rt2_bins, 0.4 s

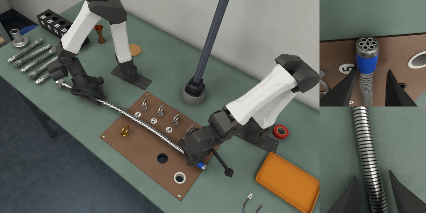R 251 -328 841, 9 42 -90, 99 6 13, 46. L 289 141 840, 8 -41 -91, 93 -29 21, 43. Camera 663 200 1695, -50 -28 -82, -52 86 2

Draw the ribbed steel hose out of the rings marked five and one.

0 126 131 156 132 132 126 13 118 136 153 134 135 128 9
